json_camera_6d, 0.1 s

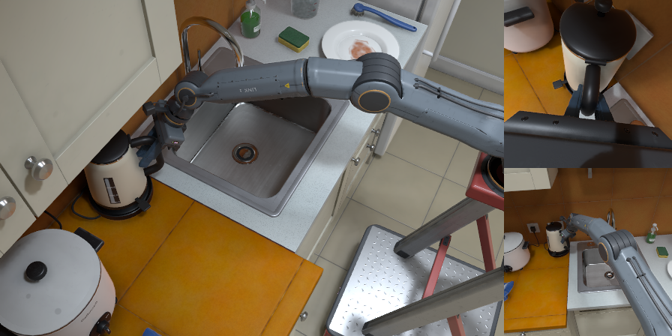R -293 -26 1394, -56 59 58, -29 -80 52, 24. Camera 2189, 1 -56 -83
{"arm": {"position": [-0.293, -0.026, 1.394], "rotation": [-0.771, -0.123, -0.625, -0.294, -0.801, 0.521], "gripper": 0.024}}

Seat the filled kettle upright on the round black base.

{"arm": {"position": [-0.294, -0.024, 1.398], "rotation": [-0.758, -0.137, -0.638, -0.302, -0.793, 0.529], "gripper": 0.000}}
